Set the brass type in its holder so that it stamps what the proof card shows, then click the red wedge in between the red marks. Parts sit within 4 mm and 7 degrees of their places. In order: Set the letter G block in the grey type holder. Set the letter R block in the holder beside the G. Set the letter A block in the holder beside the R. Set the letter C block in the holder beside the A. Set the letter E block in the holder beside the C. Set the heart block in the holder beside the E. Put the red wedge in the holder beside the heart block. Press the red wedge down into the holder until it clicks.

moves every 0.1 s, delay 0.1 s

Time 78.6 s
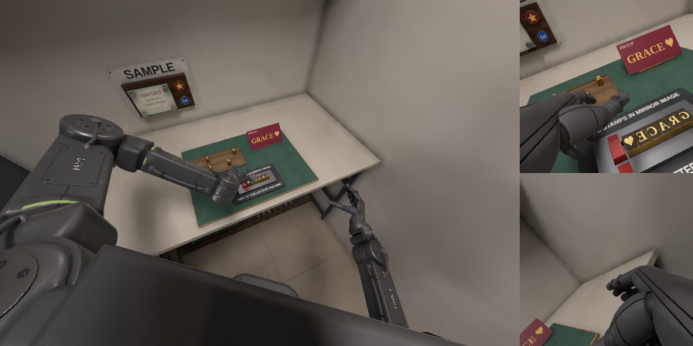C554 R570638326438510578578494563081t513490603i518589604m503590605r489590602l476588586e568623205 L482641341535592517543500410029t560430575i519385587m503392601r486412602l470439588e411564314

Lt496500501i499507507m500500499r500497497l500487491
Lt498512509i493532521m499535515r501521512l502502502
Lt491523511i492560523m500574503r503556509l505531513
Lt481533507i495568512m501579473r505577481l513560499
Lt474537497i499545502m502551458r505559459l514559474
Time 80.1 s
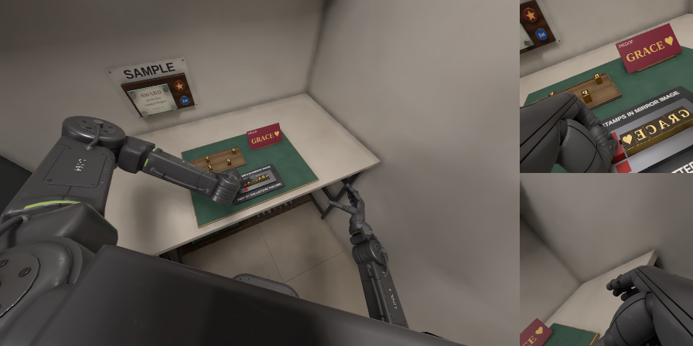C554 R570638326438510578578494563081t513490603i518589604m503590605r489590602l476588586e568623205 L482642341536592517543500410000t519463568i515461604m505463562r492466555l481467550e412565314

L500510498e500512497
L500511499e499513496
L500514498i499497501
L501516497i499498501
L501518496i499496501
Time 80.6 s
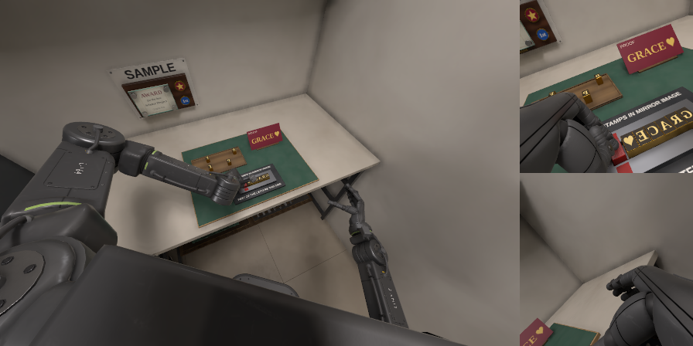C554 R570638326438510578578494563081t513490603i518589604m503590605r489590602l476588586e568623206 L482643342536591518544501410000t518463567i515464603m505463562r492466555l481467550e411568314

L500500500500500500500i499494502
Li499495502
Li499494502
hold
Li499493502
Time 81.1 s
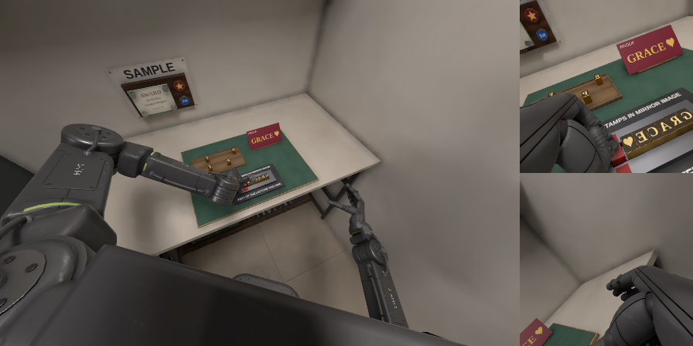C554 R570638326438510578578494563081t513490603i518589604m503590605r489590602l476588586e568623205 L481643342536591519544501410000t518463567i515464603m505463562r492466555l481467550e410568312

hold
L500499500i498493502
L500493500
L500484499i498493502e498490501
L499473499i499498501e495482501
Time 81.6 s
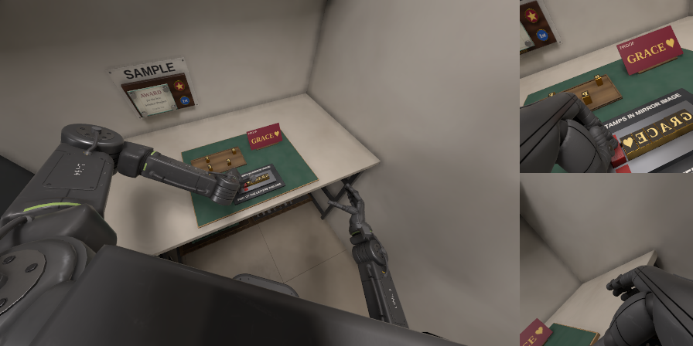C554 R570638326438510578578494563081t513490603i518589604m503590605r489590602l476588586e568623205 L482642342536591519544501410000t518463567i514459605m505463562r492466555l481467550e410568312

L499464499i500501500
L500457498
L500455498i500502499
L500459499
L500466499e495483498
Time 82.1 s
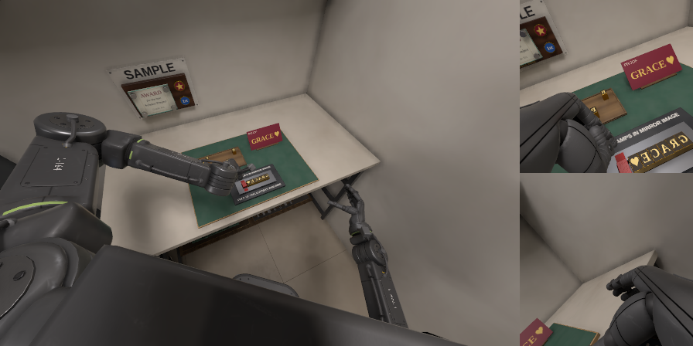C554 R570638326438510578578494563081t513490603i518589604m503590605r489590602l476588586e568623205 L481627342536591519544501410000t518463567i514460605m505463562r492466555l481467550e406560312

L500475499e497486499
L501483499
L500491500
hold
hold
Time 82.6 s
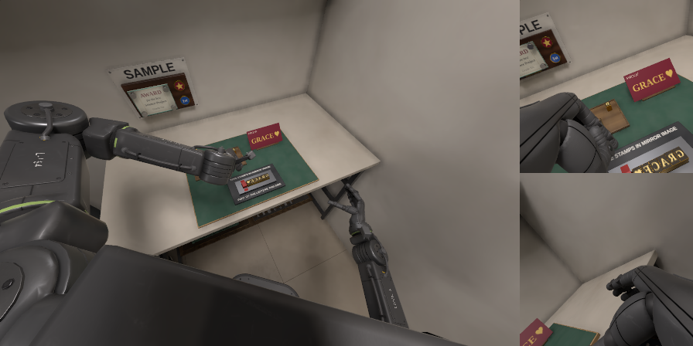C554 R570638326438510578578494563081t513490603i518589604m503590605r489590602l476588586e568623205 L481617342536591519544501410000t518463567i515461604m505463562r492466555l481467550e404554311

hold
Lt500500501
Lt500499508i499489503m500500506r500501502
Lt498509527i498474504m499494522r500501516l501502507
Lt496531536i500463503m498473538r498488537l500497527
Lt495545527i502459498m498453536r498461544l497473540
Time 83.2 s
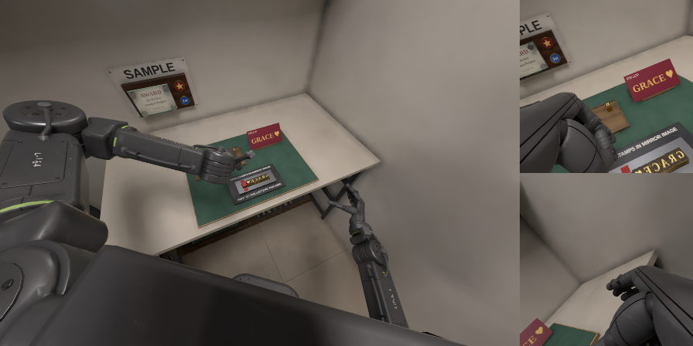C554 R570638326438510578578494563081t513490603i518589604m503590605r489590602l476588586e568623205 L481617342536591519544501410000t517465585i513447608m505462577r492468565l482469554e404554311

Li504470496m499457520r497449531l494445528
Lt499522500m501471505r500459511l497452511
Lt500509498m501487499r500476499l497472497
Lt500504499m500494500r500489498l500489496
Lm500497500r500494499
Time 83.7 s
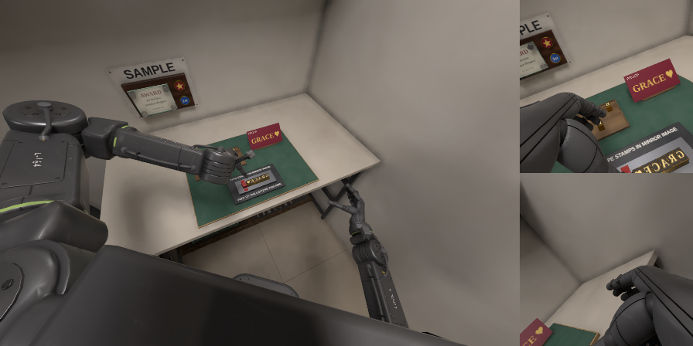C554 R570638326438510578578494563081t513490603i518589604m503590605r489590602l476588586e568623205 L481617342536591519544501410080t513509604i517411604m503412605r489414603l477417588e404554311

hold
hold
Ll499498499
hold
hold
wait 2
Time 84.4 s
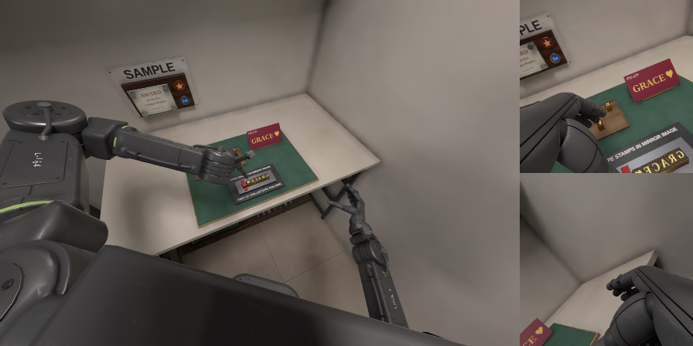C554 R570638326438510578578494563081t513490603i518589604m503590605r489590602l476588586e568623205 L481617342536591519544501410080t513510603i517411604m503410605r489410602l476412586e404554311

hold
hold
hold
hold
hold
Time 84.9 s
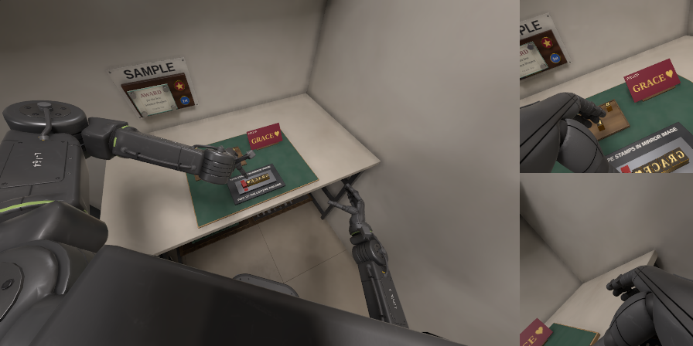C554 R570638326438510578578494563081t513490603i518589604m503590605r489590602l476588586e568623205 L481617342536591519544501410080t513510603i517411604m503410605r489410602l476412586e404554311

done
